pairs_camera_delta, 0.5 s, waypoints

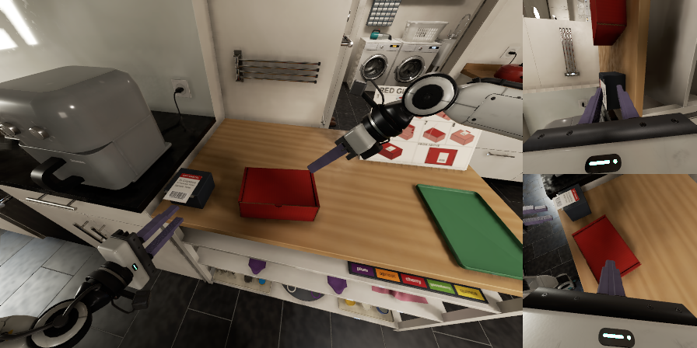R 144 -18 479, -49 43 76, 67 -38 64, 0. L -244 117 492, 27 -48 84, 6 87 48, 34. Base. Head 0 45. Camera 1364, 0 -71 -70

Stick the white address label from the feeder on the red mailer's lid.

R: position x=-1 y=+0 z=+1 rotation rx=+0.1 ry=+0.3 rz=+0.1 grip=+1 | L: position x=-24 y=-20 z=+6 rotation rx=+3.8 ry=-6.6 rz=+2.8 | base forward=+0 left=+0 turn_left=+0.0 | head pan=-0.2 tilt=+0.0
